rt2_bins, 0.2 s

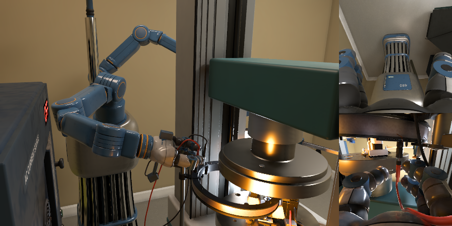R 146 -793 19, 95 -18 -25, 20 98 7, 19, tips 0 -22 116, 16 19 118, -15 20 117. L 516 -7 20, 0 0 -100, 0 -100 0, 115, tips 0 72 116, 15 -71 117, -15 -71 117. Camera -138 -1361 292, 34 91 -25, 93 -35 0

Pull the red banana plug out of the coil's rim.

0 128 130 127 128 128 128 229 128 131 128 128 123 128 128 124 128 128 128 128 128 128 128 0 128 128 128 128 128 128 128 128 128
